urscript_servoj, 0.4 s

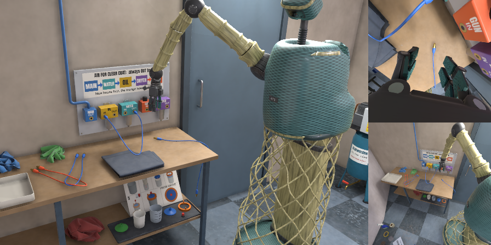R joints 137 25 -39 105 23 -26 -8, 534 -701 1049, 2 -4 -100, -83 -56 1, 60. Torso joints 824. Base. Camera 1496 1192 1774, -50 -79 -36, -85 52 3
servoj([2.3836, 0.4430, -0.6727, 1.8413, 0.3932, -0.4491, -0.1413])
rq_move(118)
set_torso([0.824])
set_base([0.000, 0.000, 0.0000])

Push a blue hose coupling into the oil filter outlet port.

servoj([2.3668, 0.5795, -0.6386, 1.8847, 0.2944, -0.3103, -0.3070])
set_base([0.000, 0.000, 0.0003])
